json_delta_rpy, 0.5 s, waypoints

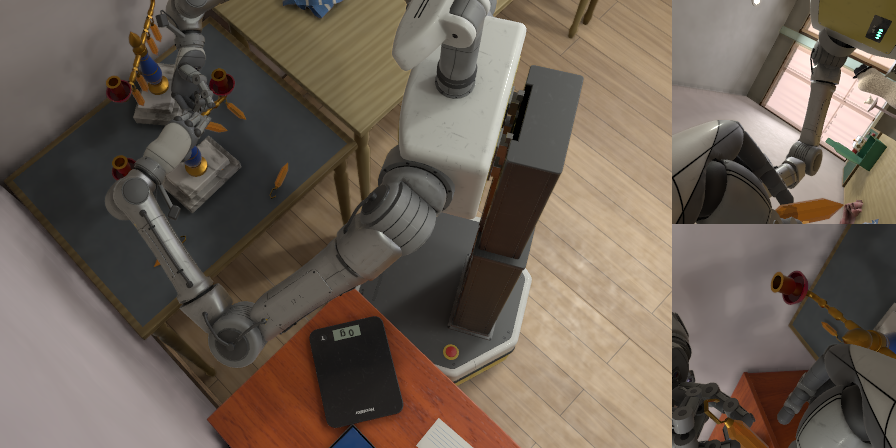R 575 43 366, -79 62 0, 43 56 -71, 16, tips 15 28 134, 16 73 136, 7 47 80, -11 43 72. L 553 90 391, 1 -79 -61, 43 56 -71, 5, tips 16 -35 135, 17 -65 136, 7 -48 70, -11 -45 62. Base. Camera -29 705 1702, 17 -34 -92, -95 -31 -7

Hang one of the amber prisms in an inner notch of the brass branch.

{"right": {"position": {"x": -25.3, "y": 19.5, "z": -1.6}, "rotation": {"roll": 1.2, "pitch": -0.8, "yaw": 1.6}, "grip": 0.14, "thumb": {"thumb_x": 0.0, "thumb_y": 1.0, "thumb_z": 0.0}, "index": {"index_x": 0.0, "index_y": -1.0, "index_z": 0.0}, "middle": {"middle_x": -0.6, "middle_y": 0.4, "middle_z": -0.6}, "ring": {"ring_x": 0.0, "ring_y": 0.5, "ring_z": -0.2}}, "left": {"position": {"x": -0.2, "y": 0.8, "z": 1.1}, "grip": 0.00, "thumb": {"thumb_x": 1.1, "thumb_y": -8.7, "thumb_z": -2.1}, "index": {"index_x": 1.0, "index_y": 7.3, "index_z": -2.1}, "middle": {"middle_x": -0.1, "middle_y": -0.1, "middle_z": 0.3}, "ring": {"ring_x": 0.0, "ring_y": -0.4, "ring_z": 0.0}}}
